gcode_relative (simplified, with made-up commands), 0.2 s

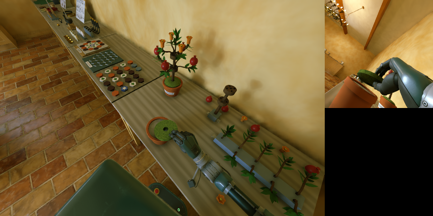R 344 133 976, 23 91 -33, 2 34 94, 14, tips 15 30 124, 24 59 125, 6 59 125, -10 42 56, -22 42 51. Base. Camera 114 39 1514, 50 34 -79, 56 -83 0

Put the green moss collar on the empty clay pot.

G91 G1 X0.1 Y0.3 Z5.7 A-2.0 B-5.6 C0.0 S0.3
